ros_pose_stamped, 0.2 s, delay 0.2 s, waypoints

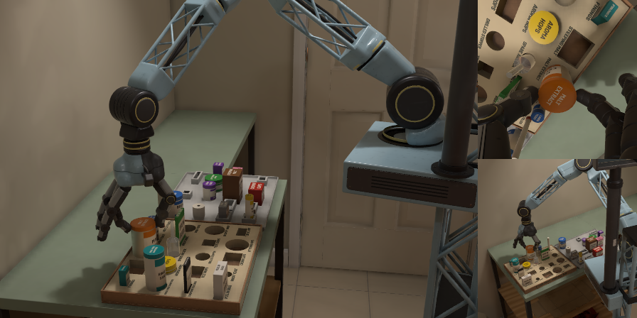R 594 436 110, 0 0 -100, 72 69 0, 53, tips 0 -39 176, 30 98 175, 0 37 178, -30 95 177. Camera -118 1474 717, 38 -86 -34, -91 -40 -1
pose: {position: {x: 0.5941, y: 0.4362, z: 0.1097}, orientation: {x: -0.393, y: -0.920, z: 0.000, w: 0.001}}
gripper: {position: 0.0529}
thumb: {thumb_x: 0.0000, thumb_y: -0.0395, thumb_z: 0.1758}
index: {index_x: 0.0303, index_y: 0.0981, index_z: 0.1751}
middle: {middle_x: 0.0000, middle_y: 0.0367, middle_z: 0.1782}
ring: {ring_x: -0.0303, ring_y: 0.0947, ring_z: 0.1765}

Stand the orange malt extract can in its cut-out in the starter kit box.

pose: {position: {x: 0.5939, y: 0.4359, z: 0.1098}, orientation: {x: -0.395, y: -0.919, z: 0.002, w: 0.001}}
gripper: {position: 0.0575}
thumb: {thumb_x: 0.0000, thumb_y: -0.0427, thumb_z: 0.1759}
index: {index_x: 0.0303, index_y: 0.0989, index_z: 0.1750}
middle: {middle_x: 0.0000, middle_y: 0.0396, middle_z: 0.1782}
ring: {ring_x: -0.0303, ring_y: 0.0944, ring_z: 0.1767}
